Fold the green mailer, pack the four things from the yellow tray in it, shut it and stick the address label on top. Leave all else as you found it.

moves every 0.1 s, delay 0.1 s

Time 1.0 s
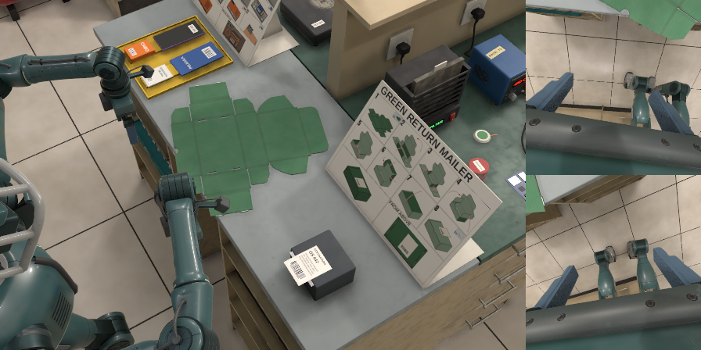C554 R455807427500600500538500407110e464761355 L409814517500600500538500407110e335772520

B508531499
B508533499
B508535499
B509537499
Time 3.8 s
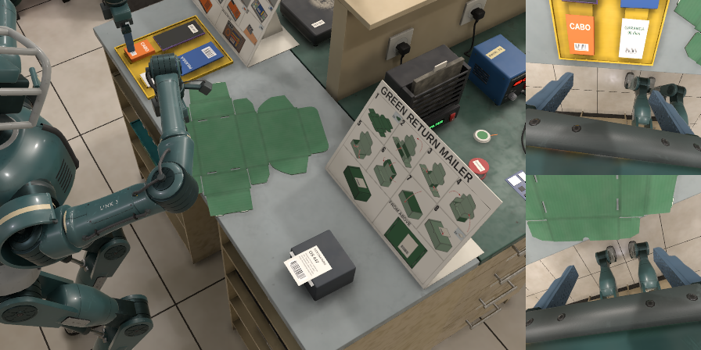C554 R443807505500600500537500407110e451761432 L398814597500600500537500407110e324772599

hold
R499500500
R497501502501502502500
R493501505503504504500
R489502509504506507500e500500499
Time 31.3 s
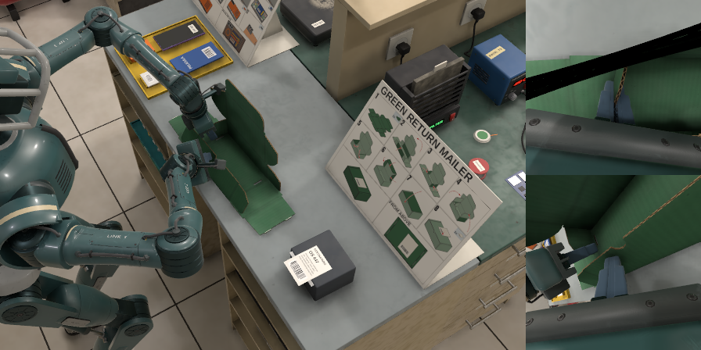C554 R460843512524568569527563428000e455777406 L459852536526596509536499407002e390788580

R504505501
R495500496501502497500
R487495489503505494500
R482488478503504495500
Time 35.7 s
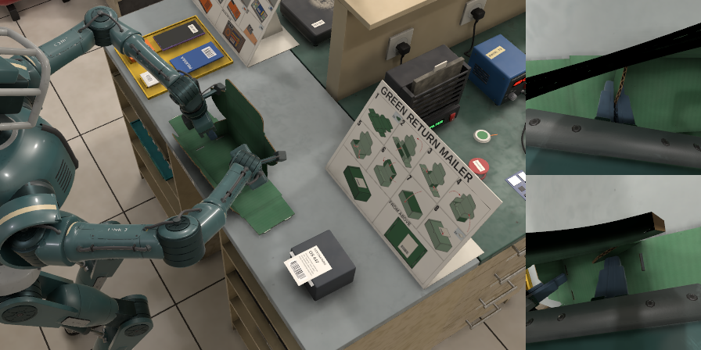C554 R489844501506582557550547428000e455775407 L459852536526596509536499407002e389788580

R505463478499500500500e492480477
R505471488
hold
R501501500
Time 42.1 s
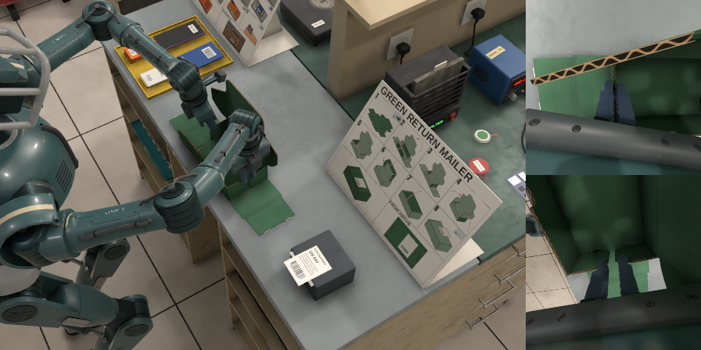C554 R486839492501600501583499556016e455770425 L458836533527596504539493408000e388781582

R501511499 L455494488479492492500e453509535
L449501487476490491500
L450502487476490491500
L461509490481492492500
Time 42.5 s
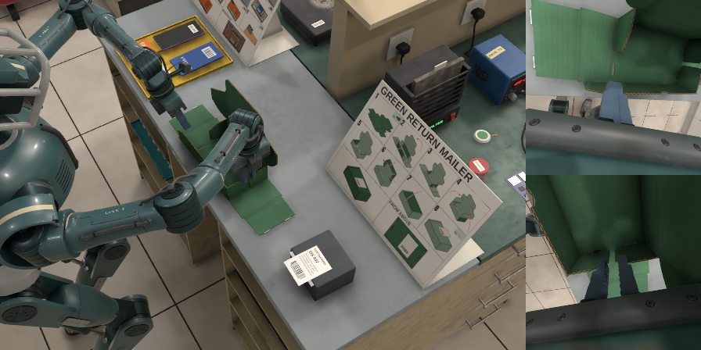C554 R486839492501600501583499556016e454770425 L438834528540589480547461421000e366786595

L475519494486494494500
L493533500492497498500
L505539505
L507528505
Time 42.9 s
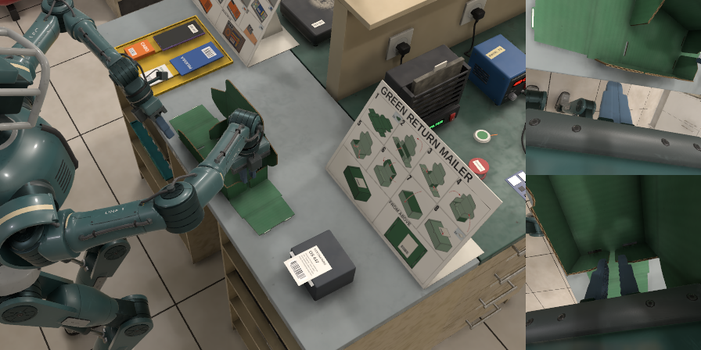C554 R486839492501600501583499556016e454770425 L432843527546584471549449429000e356792599

L503512502
hold
L501501501500500500500
hold
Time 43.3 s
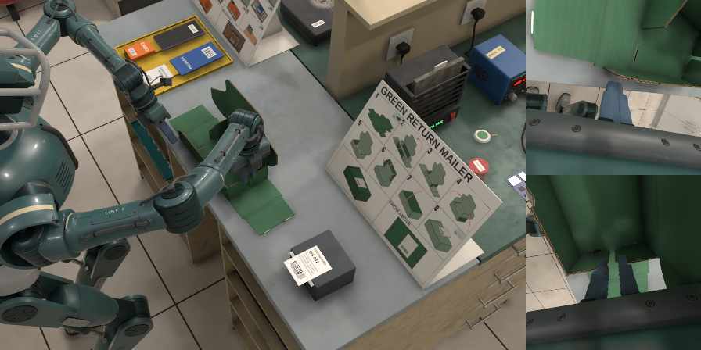C554 R486839492501600501583499556016e454770425 L433848528546584470548449429000e356796598

L503500502
L513500509499502502500
L524501516498504505500
L530501515497505506500e519495494
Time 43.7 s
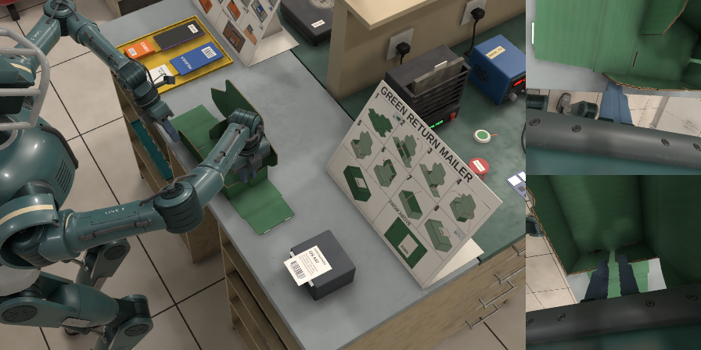C554 R486839492501600501583499556016e454770425 L436847530544584469548449429000e357795598

L531501508497504507500
L531501497497504507500
L530501488497504507500
L525501483497504507500
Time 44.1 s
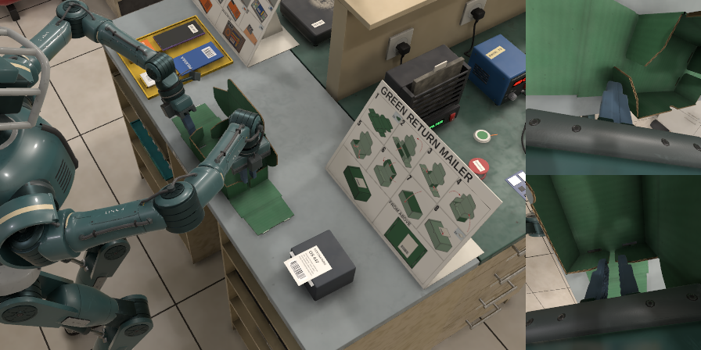C554 R487839492501600501583499556016e454770425 L450848531531587462548451428000e370795593

L519501481497503506500
L512501478498503505500
L505502476498503505500
L500501476498502505500
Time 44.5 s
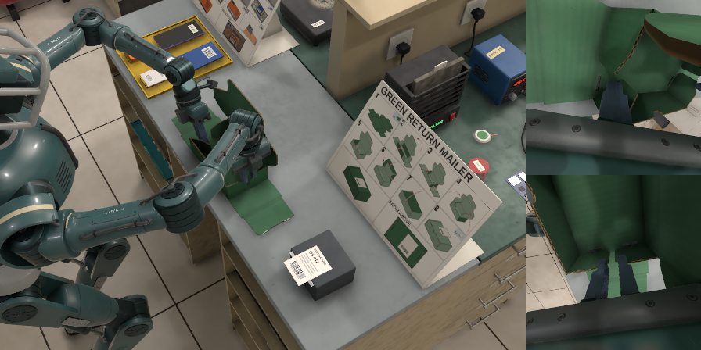C554 R487839492501600501583499556016e454770425 L455848522522588458549452427000e380796587

L496502479499502503500
L496501487499501501500
L499501497
L503496512e497495503
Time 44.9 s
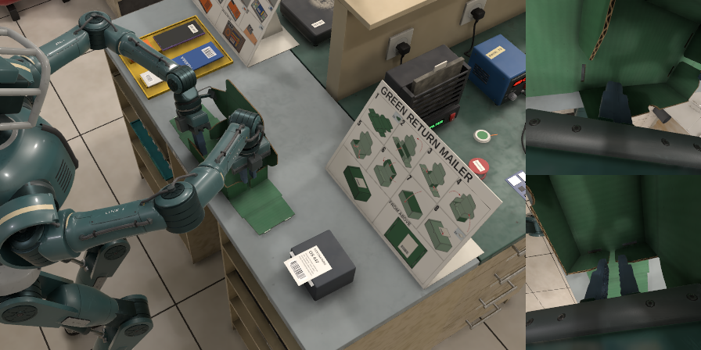C554 R487839492501600501583499556016e454770425 L454848517519588456549453427000e383796585

L505489524
L501473528
L497463524502500500534
L501472517514497496500
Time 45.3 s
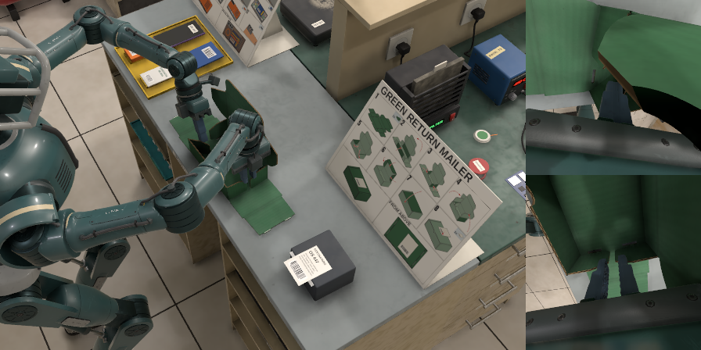C554 R487839492501600501583499556016e454770425 L454840525520588456549453427000e380793588

L506493512526494493500
L509505509532493491500
L510505510534493490500e522475482
L510503511534493489500e524476478
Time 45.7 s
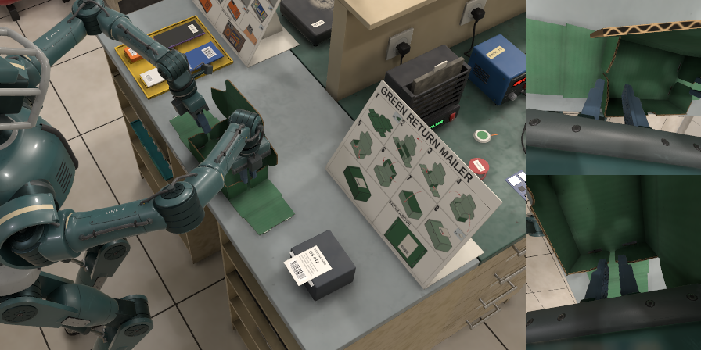C554 R487839492501600501583499556016e455770425 L456837531533594498552480417034e384781585

L510501510532494489500
L507500506520496493500
hold
L501501501501499500500
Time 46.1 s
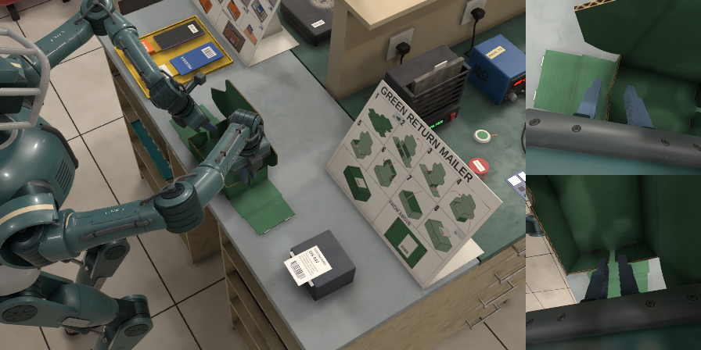C554 R487839492501600501583499556016e455770426 L459836534542586528556500417034e391776578

hold
hold
L502513502500500500492
L503525502500500500482
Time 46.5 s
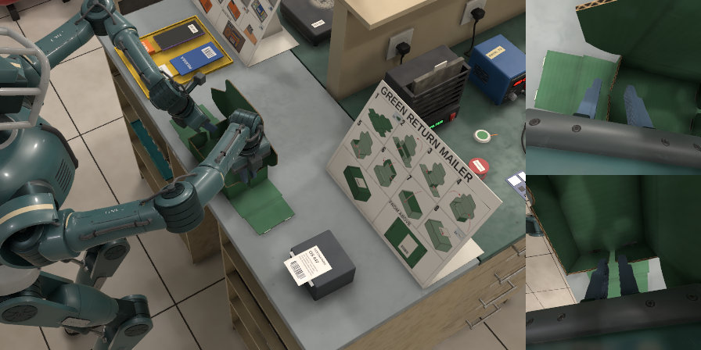C554 R487839492501600501583499556016e455770425 L459838534542586528556500417034e391777578

L504534501
L504533498500500501475
L502523499
L501509500e501501499
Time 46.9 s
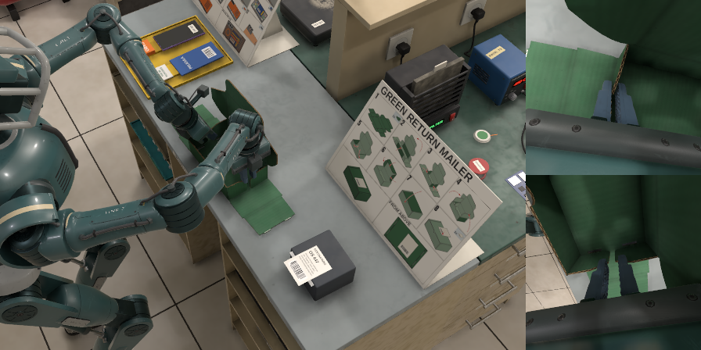C554 R487839492501600501583499556015e455770425 L460849534541587528556500417003e393784576

hold
L500504501500500500500
L500506501
R500508499500500501485 L500509501
R501496496500501502500e499495497
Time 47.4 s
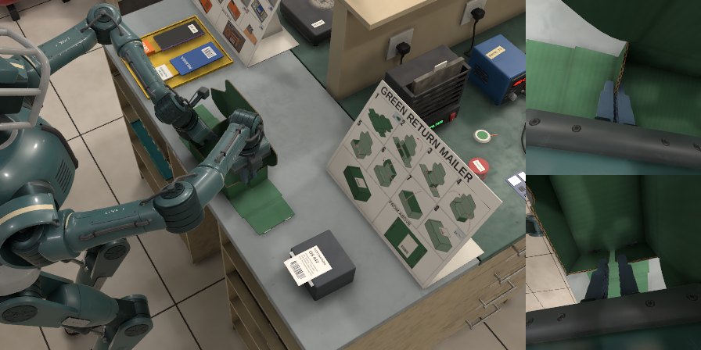C554 R487839492501600501583498556015e455770425 L460849534542586528556500417002e393783576

R500484491501505503500
R498479483503515506500
R493486474506524510500
R491492469508528512500e499498457 L498507502500504501500
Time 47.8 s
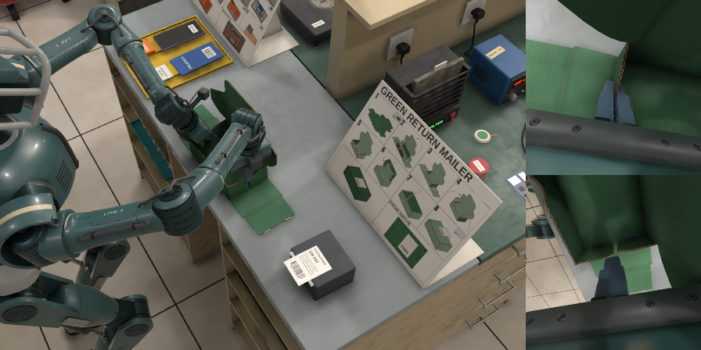C554 R485834486495600504590502544000e454767417 L460850534542586528556500417002e393783576

R490493468508530513500e496499454 L496507504500508501500
R490493470508530513500e493501454 L494507505500511501500
R491493470508530513500 L493507505500511501500
R492493469508531513500 L493507505500511501500
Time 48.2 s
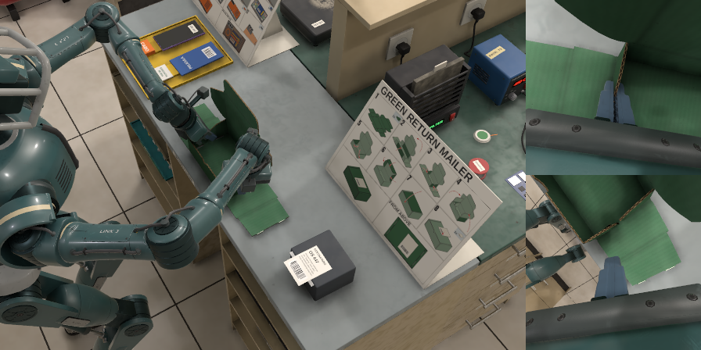C554 R481831473483596521599516504000e451767397 L459850534545586523546500411002e390783580

R492495470507531513500 L493507505500510501500
R494500474507530513500 L495507505497506500500
R496506477508530513500e482511462 L496506504495502499500
R498514479508530513500e482512466 L498506503493500498500
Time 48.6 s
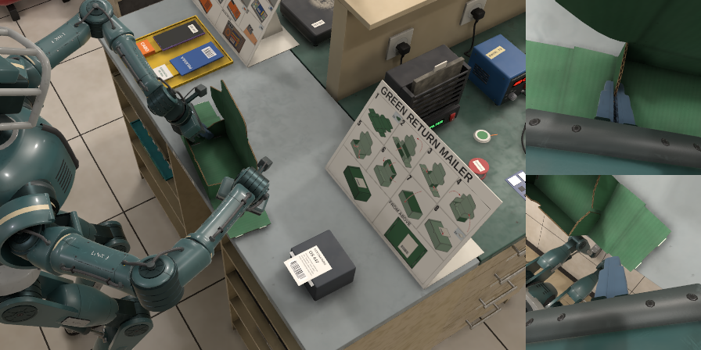C554 R478830462479589541587536466000e444772378 L457850535548586515536496407002e385784584

R500519482508530513500 L498506503493500498500
R502526485508530513500 L498506503493500498500
R504529487508530513500 L498506502493500499500
R504530487507530513500 L498506502
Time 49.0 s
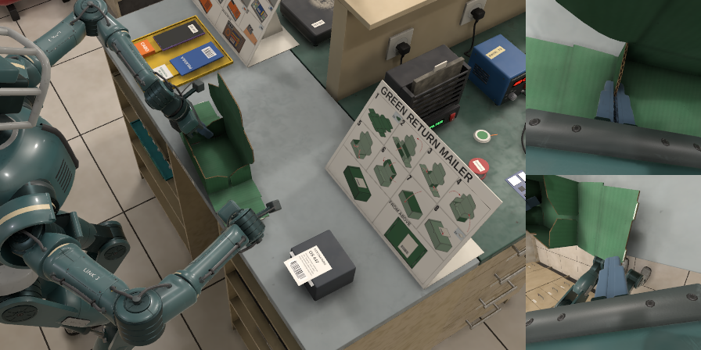C554 R478836455484581557561553442000e439777369 L457850536552585508536487408002e381785587

R504529487507529512500
R503518492505518507500 L499506502500500501500
R502507497
R501501500500501500500
